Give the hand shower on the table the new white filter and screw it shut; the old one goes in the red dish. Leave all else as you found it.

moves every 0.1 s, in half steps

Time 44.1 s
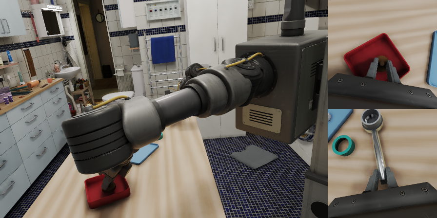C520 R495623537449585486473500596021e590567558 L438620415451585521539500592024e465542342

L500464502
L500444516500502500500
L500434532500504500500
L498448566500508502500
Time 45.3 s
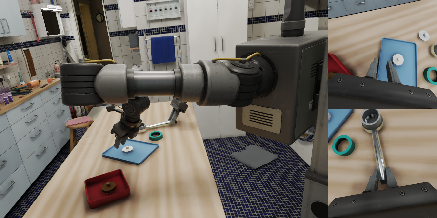C520 R495623537449585486473500596021e590567558 L444607461454583532558500582024e448527389

L529510592502514502500
L521520563502510502500
L512528532502506500500
L505520511
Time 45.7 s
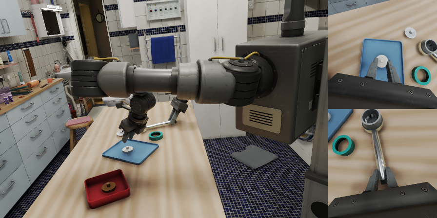C520 R495623538449585486473500596021e590567558 L449611475456582536563500577024e447529404

L500508502
hold
hold
hold
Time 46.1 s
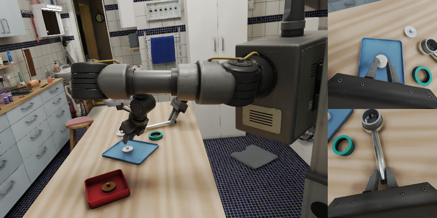C520 R495623537449585486473500596021e590567558 L449612475456582536564500577024e447530404

L496510503
L491520507
L489530509e499512506
L491532509e500516504
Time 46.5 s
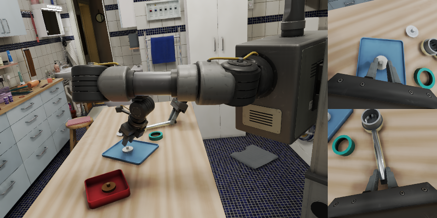C520 R495623537449585486473500596021e590567558 L447615476456582536564500577024e447532404

L495530505
L498522502
L500514498
hold
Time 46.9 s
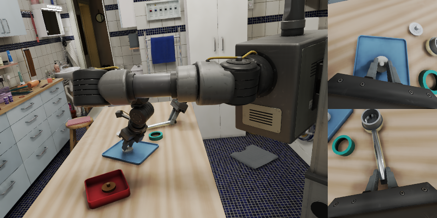C520 R495623537449585486473500596021e590567558 L446620477456582536564500577024e447535405

hold
hold
L502500500500500500484
hold
hold
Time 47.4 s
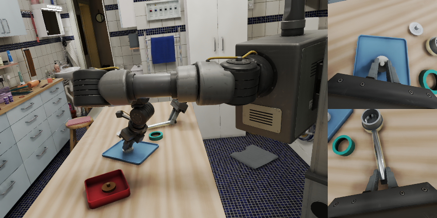C520 R495623537449585486473500596021e590567558 L447620477456582536564500577013e447535405

L500500500
L500490500
L500474500
L501454510500502500500
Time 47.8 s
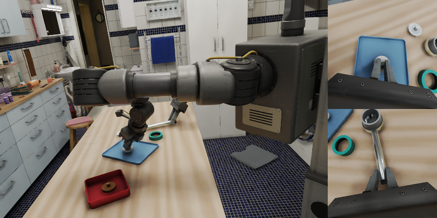C520 R495623537449585486473500596021e590567558 L447618477456582537564500577011e447534404

L505436525500504500500
L512438552500508502500
L518460581500514502500
L522482603500518500500e515482578
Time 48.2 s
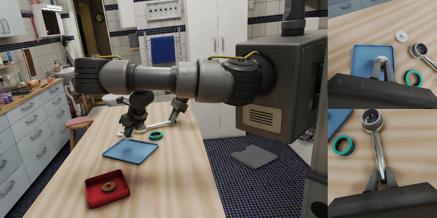C520 R495623537449585486473500596021e590567558 L449607487458582539568500573011e448528411

L521494609500518500500e517492579
L521498609500518500500
L523498608500518500500
L523500608500518500500
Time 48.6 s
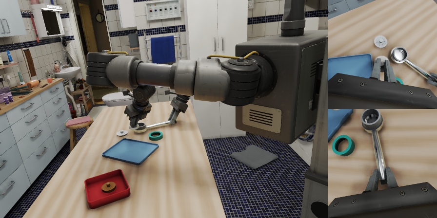C520 R495623537449585486473500596021e590567558 L453607509463582544577500564011e452527428

L522502603502518500500
L518510585502514500500
L512520554502510500500
L507518527
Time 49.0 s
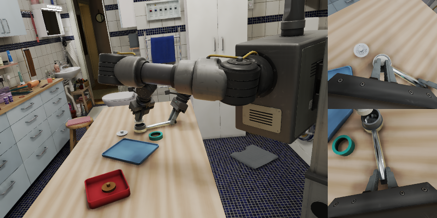C520 R495623537449585486473500596021e590567558 L456609526468582547583500556011e456530440

L501512508500502500500
hold
hold
hold
L500504498
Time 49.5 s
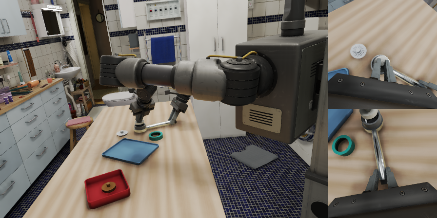C520 R495623537449585486473500596021e590567558 L456610528468582548583500555011e457532441

L502510498
L502516498
L500516500
L500518500
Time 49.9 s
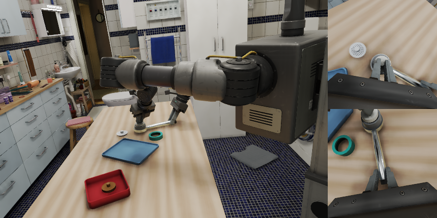C520 R495623537449585486473500596021e590567558 L456613527468582548583500555011e456533441

L500520500e502506500
L500522500
L498520500
L500514500
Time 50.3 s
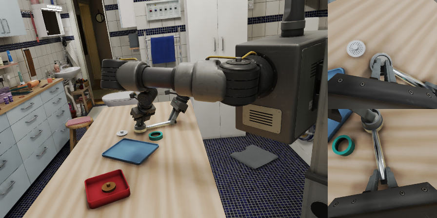C520 R495623537449585486473500596021e590567558 L456617527468582548583500555011e457535442

hold
hold
hold
L500500500500500500507
hold
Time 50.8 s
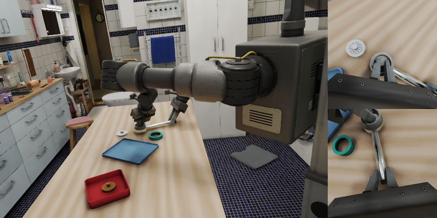C520 R495623537449585486473500596021e590567558 L456618527468582548583500555012e457536442

hold
hold
L502492498
L502480498
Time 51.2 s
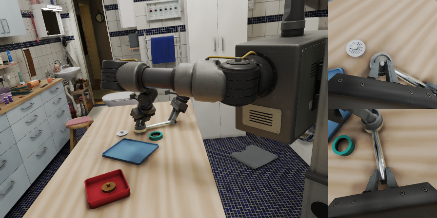C520 R495623537449585486473500596021e590567558 L456617527468582548583500555018e457536442

L496466500
L490458499500498500500
L469462490498494498500
L438476480496490498500
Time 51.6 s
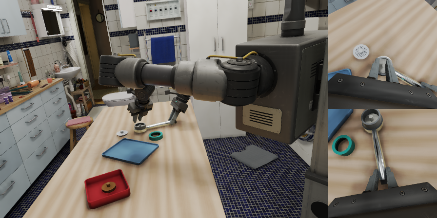C520 R495623537449585486473500596021e590567558 L452610526468582546582500557018e456531440

L415490474496486498500
L411502471497484496500
L428512477497486496500
L455522487496492498500
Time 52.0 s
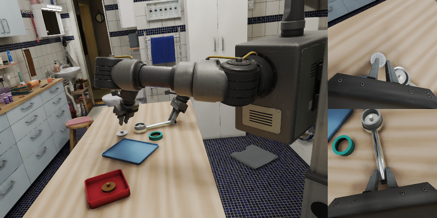C520 R495623537449585486473500596021e590567558 L436611521466585541576499565018e454532435

L481520494498496500500
L494510497
hold
hold
hold
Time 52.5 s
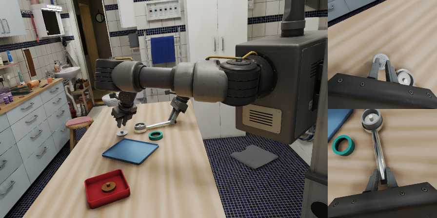C520 R495623537449585486473500596021e590567558 L435613520465585540575500566018e454533435

L498510504500500500509
L495520505
L495526507e504510515
L495526505500500502500
